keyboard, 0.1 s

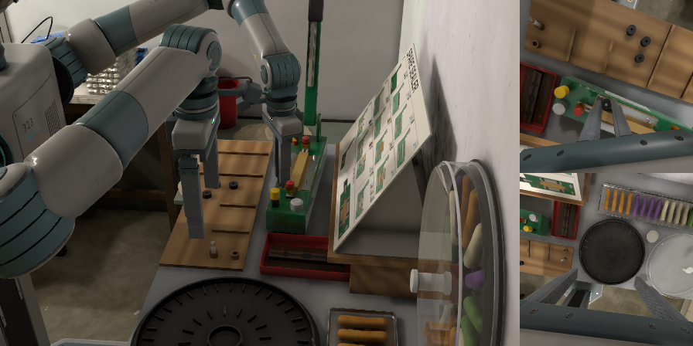R -106 578 830, 0 100 0, -10 0 -99, 128. L 28 784 1239, 0 100 1, -32 -1 95, 20. Base. Camera 870, -2 53 85, 100 3 0

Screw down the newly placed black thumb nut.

L> e12 x6
